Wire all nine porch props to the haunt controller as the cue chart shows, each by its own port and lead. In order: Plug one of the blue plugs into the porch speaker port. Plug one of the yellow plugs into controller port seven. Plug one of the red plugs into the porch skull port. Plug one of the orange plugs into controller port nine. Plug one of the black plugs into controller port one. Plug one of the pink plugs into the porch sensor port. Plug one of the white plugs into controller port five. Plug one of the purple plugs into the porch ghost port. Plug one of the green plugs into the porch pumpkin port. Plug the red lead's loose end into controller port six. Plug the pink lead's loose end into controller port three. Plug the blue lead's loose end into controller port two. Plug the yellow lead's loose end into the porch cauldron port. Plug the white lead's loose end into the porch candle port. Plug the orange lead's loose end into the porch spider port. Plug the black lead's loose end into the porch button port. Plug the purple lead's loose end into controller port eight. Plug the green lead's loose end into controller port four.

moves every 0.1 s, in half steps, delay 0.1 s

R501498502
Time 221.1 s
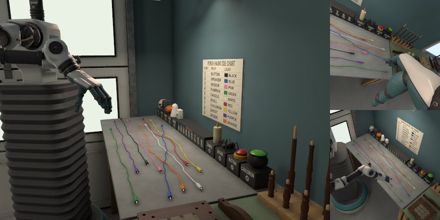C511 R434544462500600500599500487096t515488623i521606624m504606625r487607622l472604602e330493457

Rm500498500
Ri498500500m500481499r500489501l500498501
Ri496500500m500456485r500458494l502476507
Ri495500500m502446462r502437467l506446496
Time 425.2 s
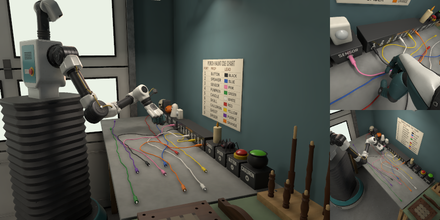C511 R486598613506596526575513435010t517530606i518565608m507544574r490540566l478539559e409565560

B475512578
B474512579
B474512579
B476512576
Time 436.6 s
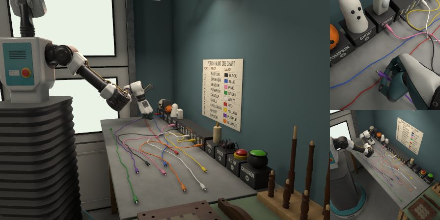C511 R468597656494586551558545432001t519535606i518557608m507545562r490543556l478542551e435551571

R542510477502536503500
R546514475500540504500
R548518478500540504500
R548520483499536503500
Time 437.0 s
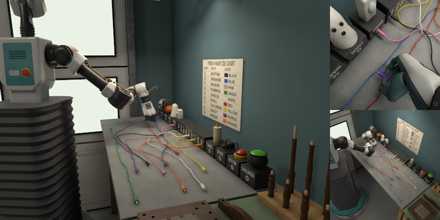C511 R476600652504586551538546420001t519535606i519557608m507545562r490543556l478542551e437549571

R542522491501524502500
R531522498500514500500
R519514500
R507504500t500504499
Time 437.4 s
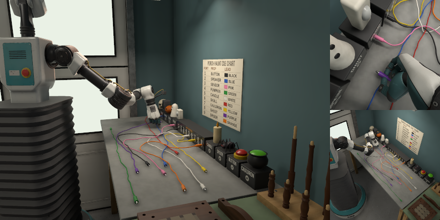C511 R484605650510586550525547415001t519535606i518557608m507545562r490543556l478542551e436550575

hold
hold
Rt500506498i501494497
R500496500502498499500
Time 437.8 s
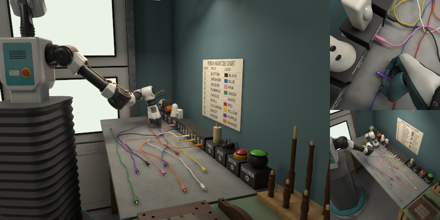C511 R485606650511586550525546415001t518534606i519557608m507545562r490543556l478542551e436550576

R516496504502490496500
R530496508502484492500
R537498508502484492500
R533498508502486492500
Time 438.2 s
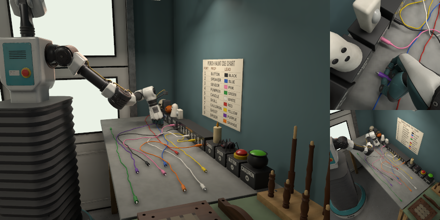C511 R489606651510585552533547418001t518535606i519556608m507545562r490543556l478542551e436550577

R527496507
R517496506501496497500
R508496502
hold
